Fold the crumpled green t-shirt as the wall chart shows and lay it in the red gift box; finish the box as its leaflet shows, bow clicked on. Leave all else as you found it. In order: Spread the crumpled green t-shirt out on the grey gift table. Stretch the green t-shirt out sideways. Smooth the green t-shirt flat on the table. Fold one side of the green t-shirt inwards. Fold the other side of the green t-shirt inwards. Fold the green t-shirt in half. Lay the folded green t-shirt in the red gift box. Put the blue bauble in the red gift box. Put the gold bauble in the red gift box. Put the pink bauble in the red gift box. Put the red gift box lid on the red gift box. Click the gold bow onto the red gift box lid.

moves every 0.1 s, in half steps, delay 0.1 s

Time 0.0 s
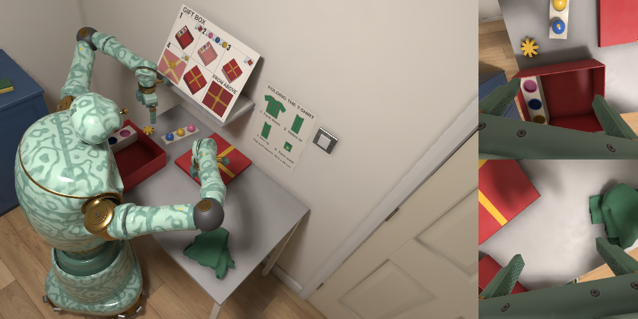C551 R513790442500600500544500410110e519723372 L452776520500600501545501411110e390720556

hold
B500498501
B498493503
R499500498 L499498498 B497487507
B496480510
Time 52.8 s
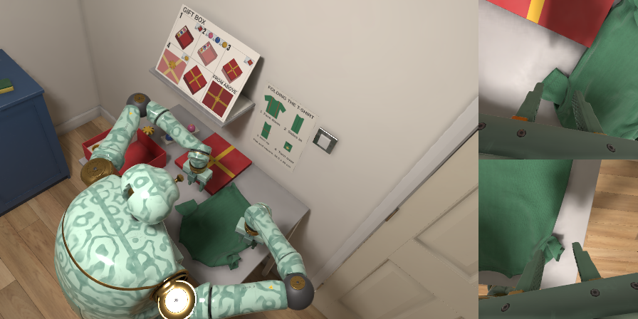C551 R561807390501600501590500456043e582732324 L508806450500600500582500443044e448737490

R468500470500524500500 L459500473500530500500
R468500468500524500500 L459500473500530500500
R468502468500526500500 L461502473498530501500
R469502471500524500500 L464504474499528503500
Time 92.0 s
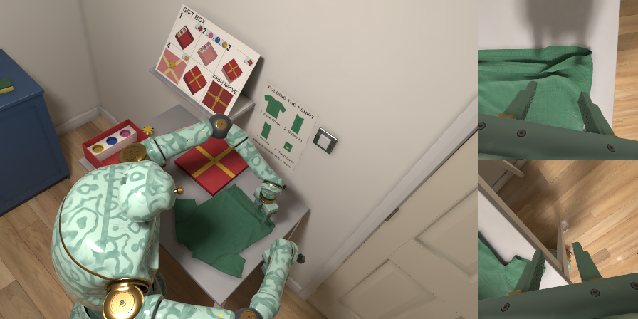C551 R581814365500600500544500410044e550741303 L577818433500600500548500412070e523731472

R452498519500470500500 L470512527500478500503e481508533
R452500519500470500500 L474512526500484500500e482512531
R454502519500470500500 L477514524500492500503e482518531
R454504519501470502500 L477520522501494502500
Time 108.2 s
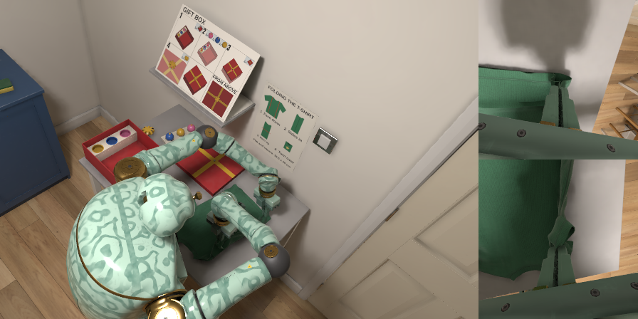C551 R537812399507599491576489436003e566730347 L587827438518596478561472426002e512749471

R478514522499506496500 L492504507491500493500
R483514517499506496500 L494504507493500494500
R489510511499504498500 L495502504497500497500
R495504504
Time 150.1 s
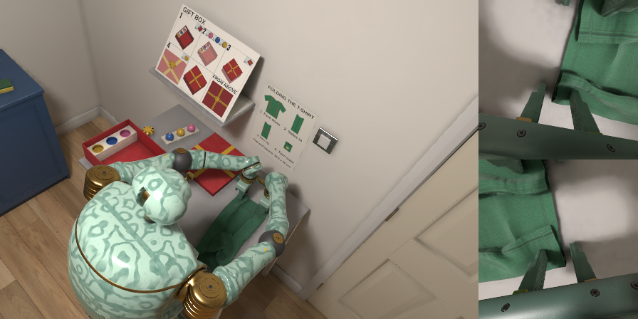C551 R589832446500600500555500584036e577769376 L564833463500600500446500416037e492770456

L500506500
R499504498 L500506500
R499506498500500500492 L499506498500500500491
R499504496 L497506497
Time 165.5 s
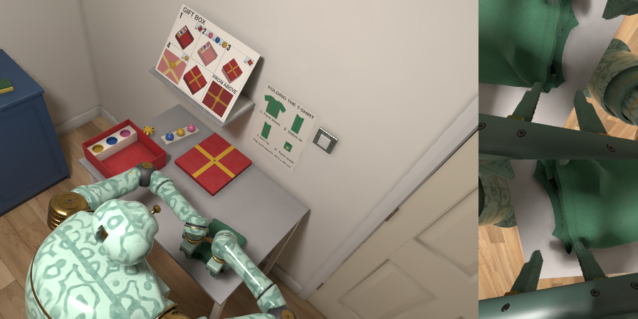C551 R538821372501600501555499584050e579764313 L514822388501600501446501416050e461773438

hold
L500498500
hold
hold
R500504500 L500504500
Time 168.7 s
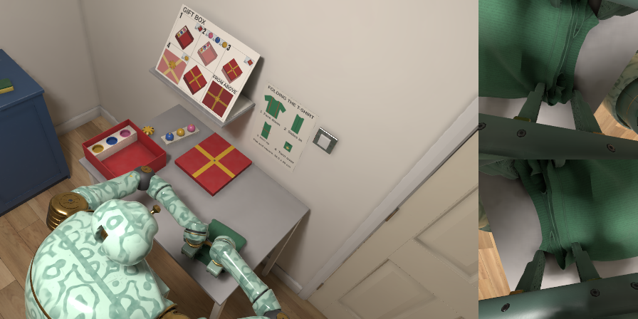C551 R540832375505600508554491584041e577772312 L516833391505600507446509417041e460778437

R504504505 L503506507
R502504506498500501493 L502506506501500502493
R504504505 L502504506
R504506505498500501493 L502506506498498501493
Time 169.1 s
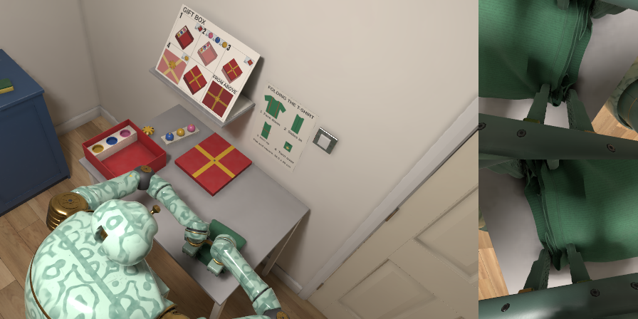C551 R541832376505600507554491584026e577772313 L517833392505600508445509417027e460778437

R505504507 L503506507498498501500
R504504505500500500493 L503506507499500503492
R505506507 L503506507
R505506507500500500494 L503506507500500500495
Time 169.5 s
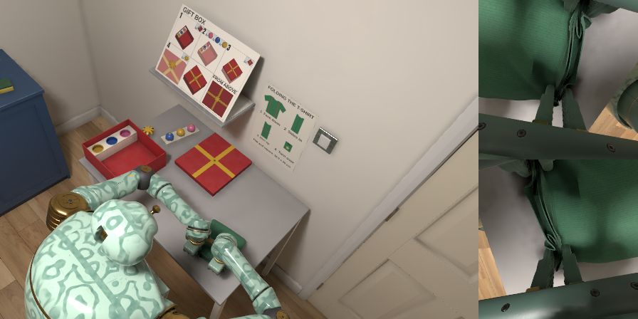C551 R542832377506600507554491584014e577772314 L518832393505600507446508416013e460778437

R505504507 L503506507
R505504507 L503506507500500500495
R505504507 L504506509500500500495
R504504505 L503506507
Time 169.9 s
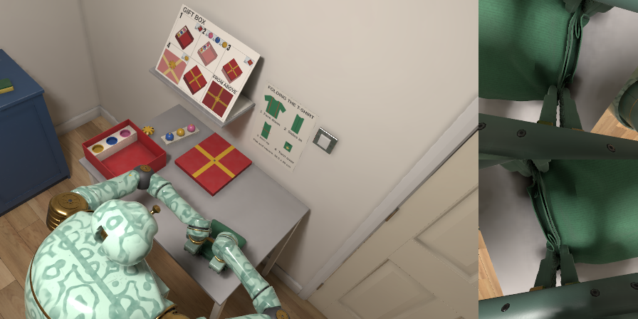C551 R543832379506600507554491584008e577771314 L519832394506600507446509416006e460778438

R503506503
hold
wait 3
R503500501499500503500 L501500504501500502500
R503494501 L500496504
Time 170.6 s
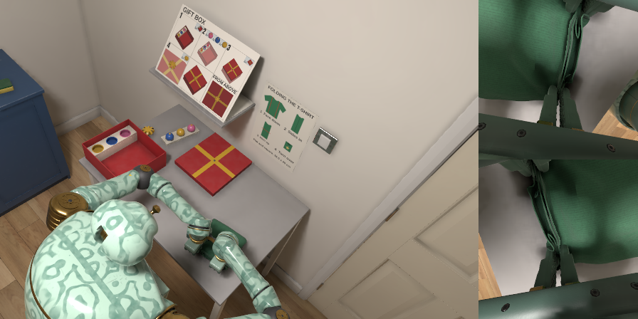C551 R543832379505600507554491584008e577771314 L519832395505600507446509416006e460777438

R501488502498500501500 L500490504499500503500
R501482502496500501500 L500484504497500503500
R501478504497500503500 L501480504497500503500
R504476505497500503500 L501476504497500503500
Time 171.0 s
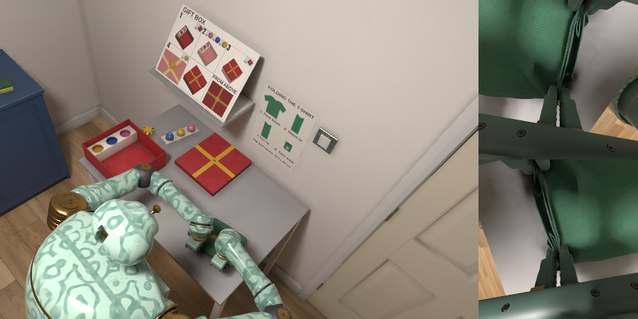C551 R543828380503600505554494584007e578769315 L519829396503600505446506416006e460775438

R504476505496500501500 L502476506497500503500
R502476506496500501495 L503478507
R505476507497500503500 L505476507496500501500
R506476509497500503500 L506476509496500501500
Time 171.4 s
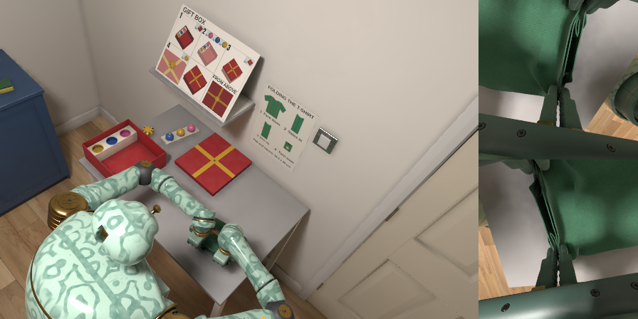C551 R544823381501600503554497584005e578765317 L520824397502600503446503416006e461772439

R506478510496500501500 L506478510497500503500
R506482510496500501500 L506482510497500503500
R505486507496500501500 L505486507
R502490506 L504490505498500501500
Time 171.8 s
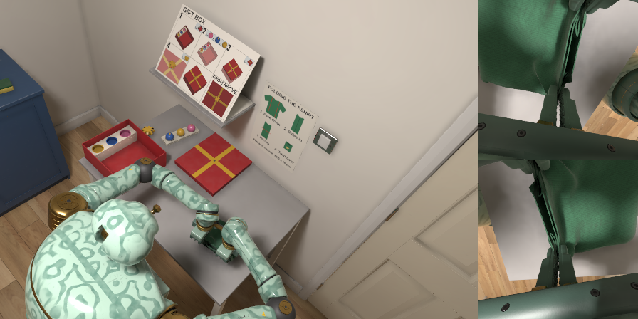C551 R546819383500600500554500584005e578762319 L522820399500600501446501416006e461769440

L501494502
R500498500
hold
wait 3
R501494504 L501492504
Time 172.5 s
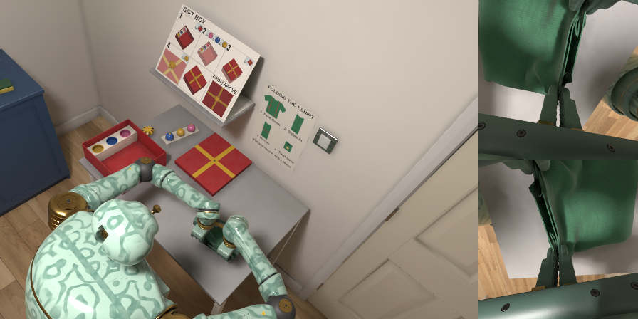C551 R546818383500600500554500584005e578761320 L522819400499600500446500416006e461769440

R506486509 L505486507
R508476514 L508478514
R509470518 L511470517
R512466519 L512464519499500498500
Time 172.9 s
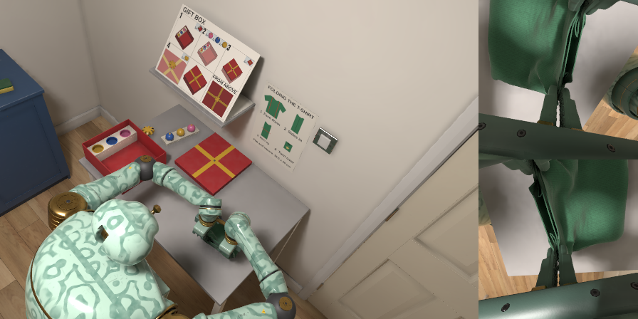C551 R548814387500600500554500584005e578758322 L524815403499600500446500416006e462765440

R511464517 L511462517
R511462517 L511462517
R511460517 L510460515
R510458515 L509458516
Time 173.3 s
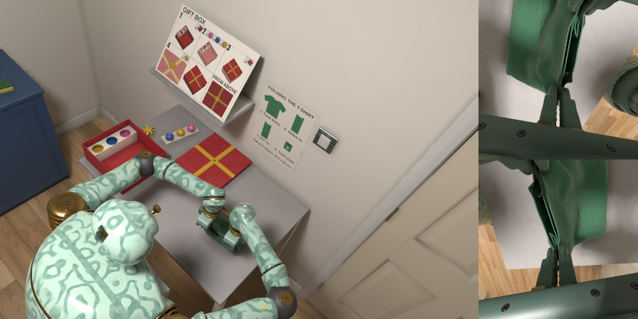C551 R551805391500600500554500584005e577753325 L526806407500600500446500416006e463759441

R510458513 L509458516
R508458514 L510458513
R508458514 L509456511
R506456510 L506456510
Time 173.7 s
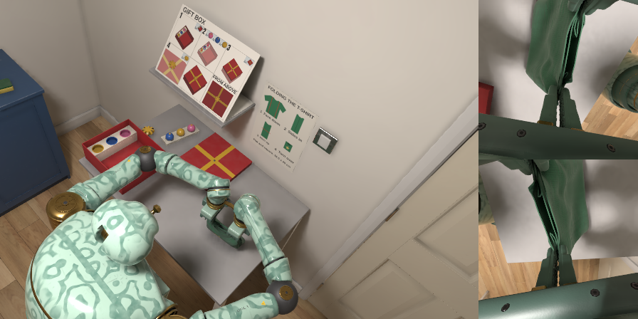C551 R553796394500600500554500584005e576747327 L529797410500600500446500416006e464752441

R503456507 L503458507
R500458504500502500500 L499458503
R496458500500504500500 L494458500500502500500
R489458494500504500500 L488458496500504500500
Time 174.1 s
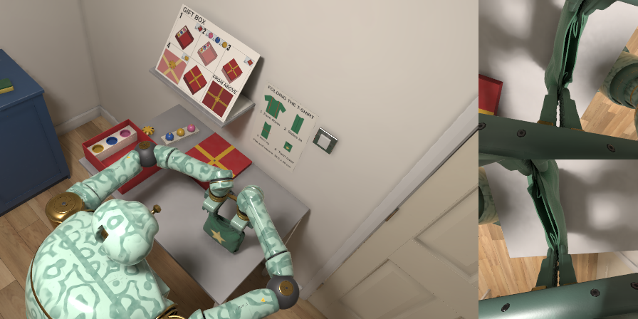C551 R553787395500600500556500583005e575740328 L529788411500600500445500416006e464746441

R481458490498504501500 L484458493500506500500
R478458487498504501500 L479458491
R475460486500504500500 L477460490500504500500
R472464485500504500500 L477464490500504500500
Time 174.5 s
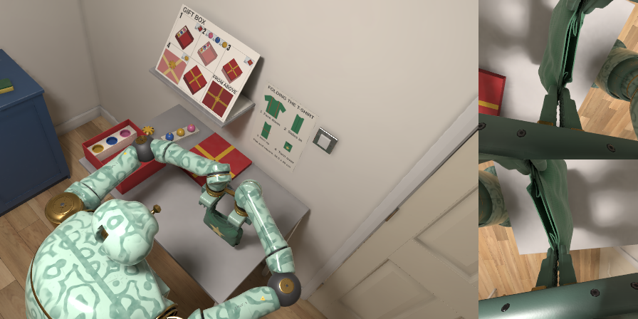C551 R549778393500600500558500582005e574733327 L525779410500600500442500418006e461740442

R472468485500504500500 L477468490500504500500
R471472486498506501500 L475472491500506500500
R471474486498506501500 L472474490500506500500
R469476487500506500500 L470476490500506500500
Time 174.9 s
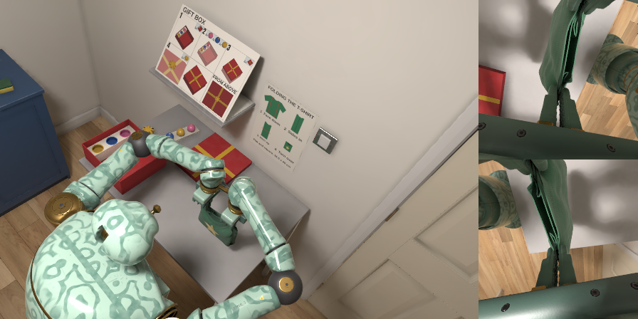C551 R542771390500600500561501579005e573727326 L519772408501600500439501421006e458736444

R466478486500506500500 L470478490501506502500
R464478484500506500500 L468480489501506502500
R462478485500506500500 L465480488500506500500
R459482484498506501500 L461482490498506501500
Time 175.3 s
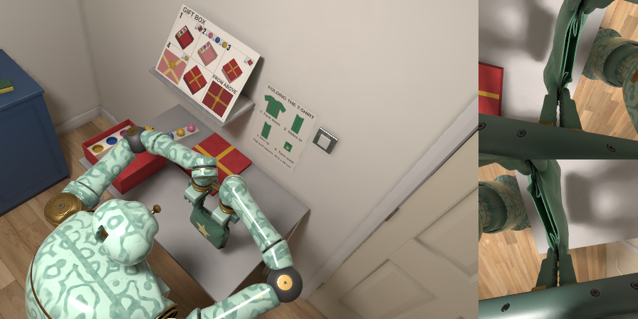C551 R535767387500600500565500576005e571721326 L512768406501600501436501423006e455734445

R459484484498506501500e490484506 L461484490498506501500
R460486486 L463486489500506500500
R462490485500504500500 L466490490
R470492489 L471494492501504502500
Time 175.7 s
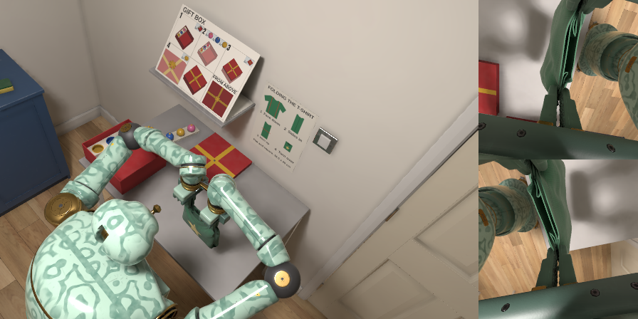C551 R526764384500600500567500574005e568717328 L504765404501600500433501426006e450733447

R477496492 L480496493
R488498496499502503500 L490498496
hold
R499498498
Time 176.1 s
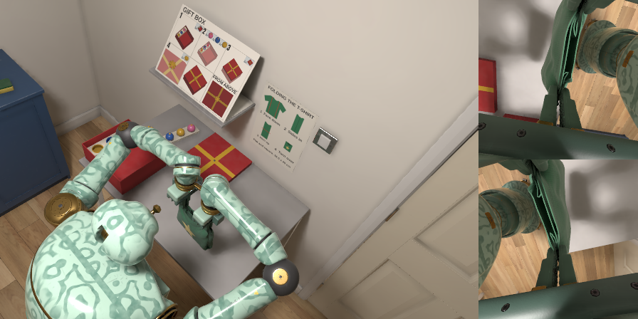C551 R523763383499600499568501573005e567716328 L501764403500600500432500427006e449733448

L500498500
hold
hold
hold
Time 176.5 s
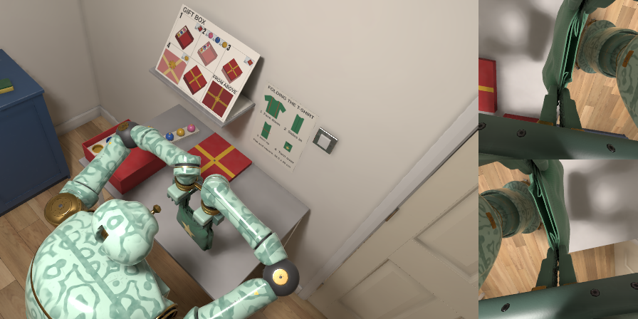C551 R523763383499600499568501573005e567716328 L501764403500600500432500427006e449732448

hold
hold
hold
hold
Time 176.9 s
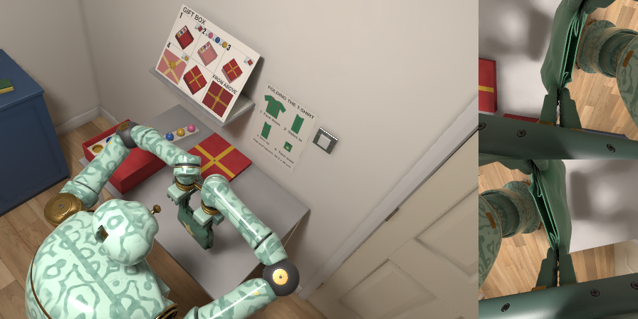C551 R523763383499600499568501573005e567716328 L501764403500600500432500427006e449732448

hold
hold
hold
hold
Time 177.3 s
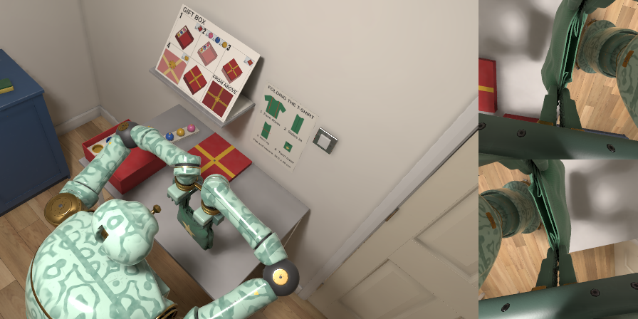C551 R523763383499600499568501573005e567716328 L501764403500600500432500427006e449732448

hold
B500501500
B500506500
B500513501
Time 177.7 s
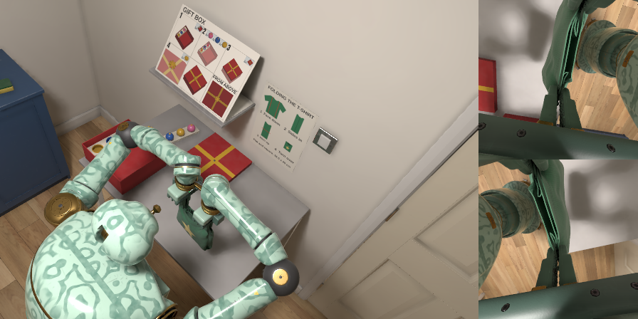C551 R522763383499600500568501573005e567716329 L501764403500600500432500427006e449732449

B500521501
B501528501
B501535501
B501541501
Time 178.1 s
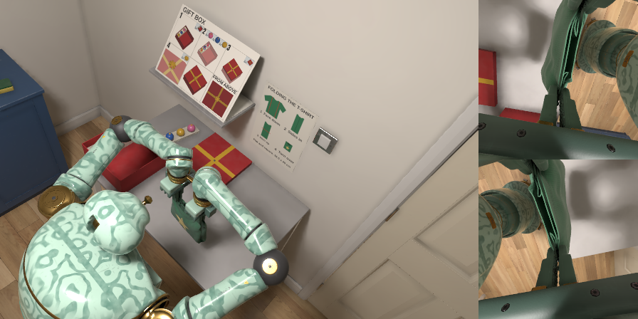C551 R514763392499600500568501573005e558716337 L492764412500600500432500426006e440732457

B501546501
B501550502
B501555502
B501559502
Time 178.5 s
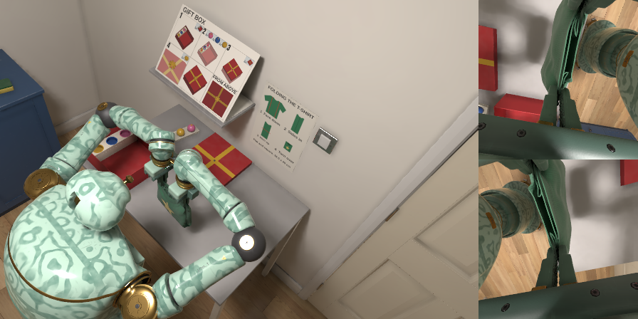C551 R497763408499600500568501574005e542716354 L476764428500600500433500426006e423732473

B501560502
B501562502
B501563502
B501562502
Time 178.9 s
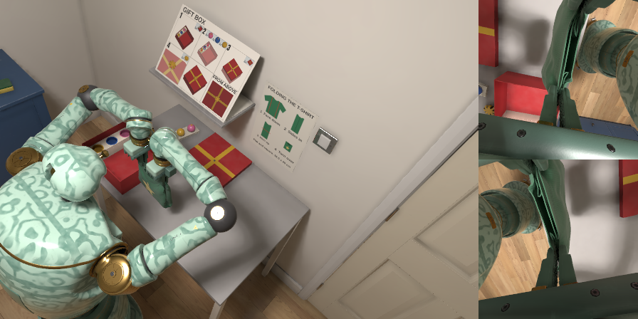C551 R477763428499600499567501574005e522716374 L455764447500600500433500426006e402732492

B501562502
B501560502
B501557502
B501553502
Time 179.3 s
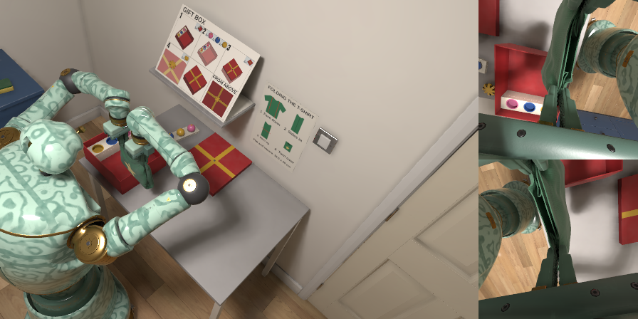C551 R456763447499600499567501574005e502716393 L435764466500600500434500425006e382732510

B501549502
B501544502
B501538501
B500532501
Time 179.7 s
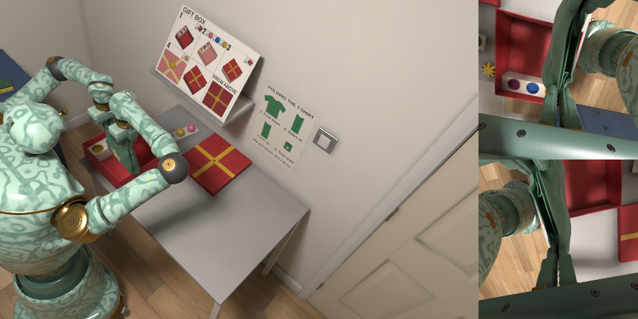C551 R442763461499600499566501575005e488716407 L420764480500600500434500425006e367732524

B500526501
B500518501
B500511500
R503500497
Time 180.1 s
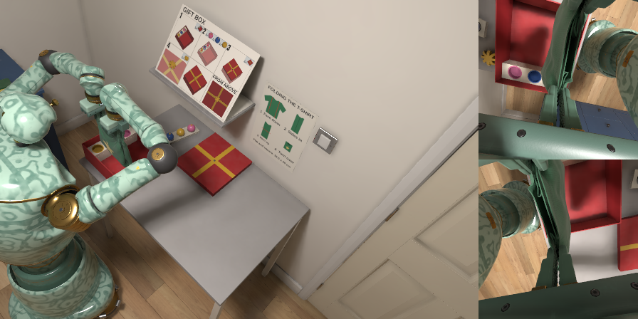C551 R435763467499600499566501575005e481716413 L413764486500600500434500425006e360732530

hold
hold
hold
hold
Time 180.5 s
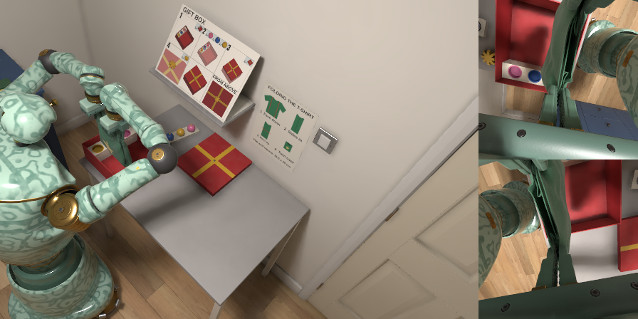C551 R435763467499600499566501575005e481716413 L413764486500600500434500425006e360732530

hold
hold
R496504495 L498504494
R494508490 L494510491
R492514486 L491516489500502500500
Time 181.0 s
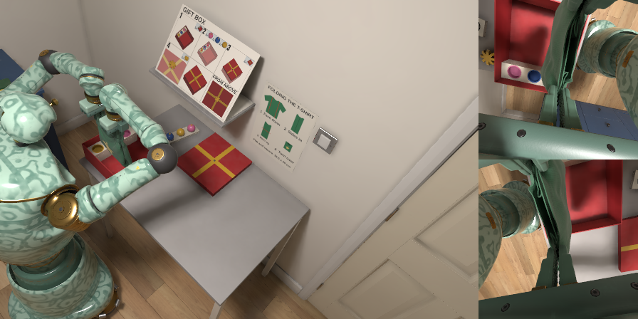C551 R435764466499600499566501575005e482716413 L413765485500600500434500425006e360733530

R489522483500502500500 L490520485
R489526483 L490526485
R490528487 L492528486
R494530490 L494530490
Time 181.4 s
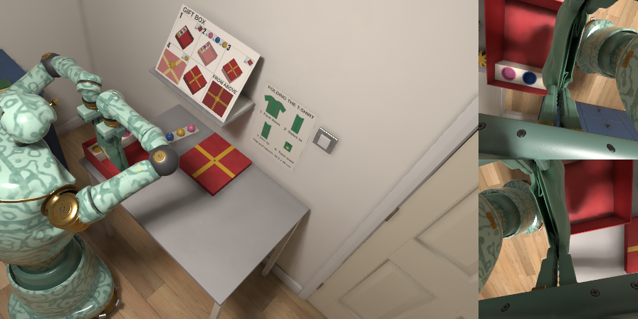C551 R432770463500600500567501574005e483719413 L411771482500600500434500425006e361738530

R494532491 L495532493500502500500
R495534493 L496534495
R496534495502500499500 L496534495
R499534496 L496536495
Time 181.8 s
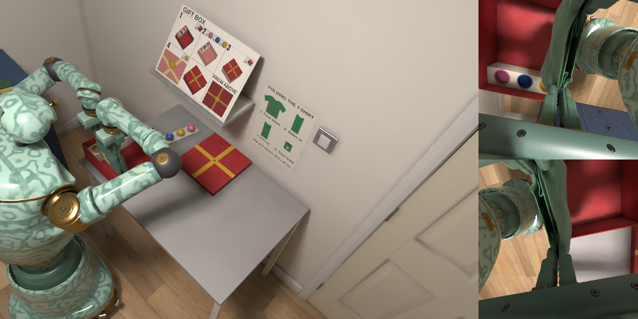C551 R431778461500600500567500575005e484723414 L410779481500600500433500426006e361744531

R499534498 L499534498
R500536500 L500534500
R501536502 L501536502
R503534503 L503534503
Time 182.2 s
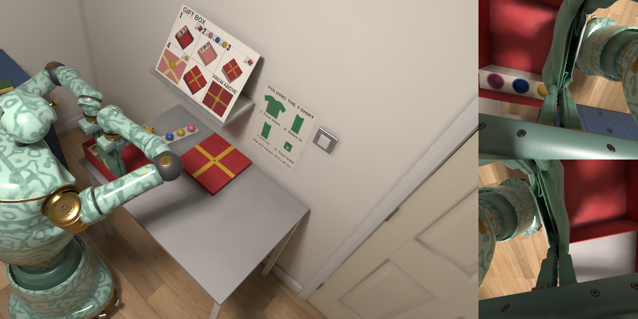C551 R432786461500600500567500575005e486729415 L410787481500600500433500426006e360749531

R504532505 L504532505
R508528510498500501500 L508526510498500501500
R512522513 L512522514497500503500
R518518519497502503500 L518520519
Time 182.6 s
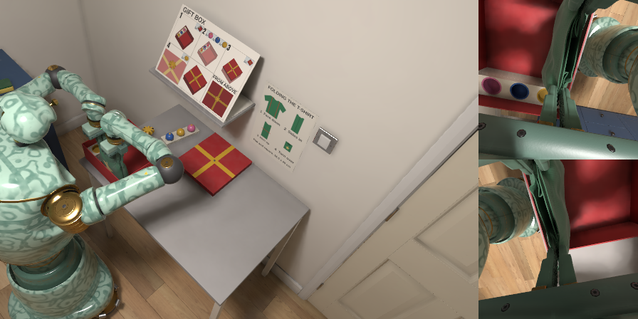C551 R433793463499600499566501575005e486734416 L412793483499600499433498426006e360753532

R522518523 L522516522498500501500
R520518524499500503500e502528506 L520516524496500501500
R518516523496500501500e502526506 L518516523497502503500
R519516520496500501500 L519516520497502503500
